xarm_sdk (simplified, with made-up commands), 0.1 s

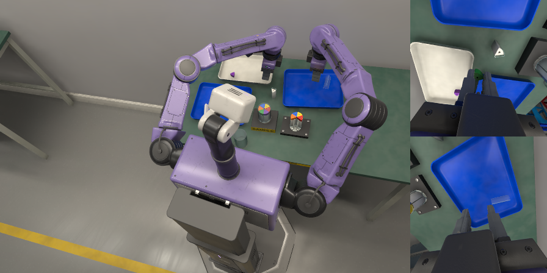R 582 -150 136, 0 -1 -100, 100 -3 0, 34. L 553 46 104, -7 14 -99, -99 -14 5, 18. Base. Camera -252 -227 1257, 35 31 -88, 37 -91 -17
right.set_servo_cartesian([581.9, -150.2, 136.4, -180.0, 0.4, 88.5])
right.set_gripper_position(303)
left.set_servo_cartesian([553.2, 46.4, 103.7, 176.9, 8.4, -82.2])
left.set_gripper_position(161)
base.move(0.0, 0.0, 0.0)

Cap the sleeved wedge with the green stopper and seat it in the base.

right.set_servo_cartesian([605.0, -210.6, 149.2, -180.1, -0.1, 88.5])
left.set_servo_cartesian([522.4, 7.6, 97.4, 174.4, 10.3, -90.1])
left.set_gripper_position(88)
